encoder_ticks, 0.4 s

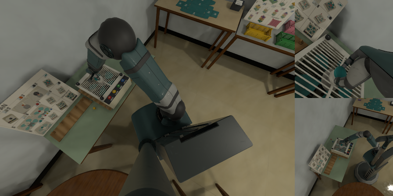R joints -36 36 105 2 0, 532 363 919, -1 0 -100, 81 59 -1, 19, tips 15 23 124, 15 69 125, 6 45 63. Torso joints 647. Base. Camera -8 152 1573, 34 -13 -93, -37 -93 0
1637,2463,3241,2072,2049,19,15,23,124,15,69,125,6,45,63,647,0,0,2048

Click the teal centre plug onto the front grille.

1657,2497,3212,2059,2046,3,16,39,121,17,54,121,6,45,63,647,0,0,2048
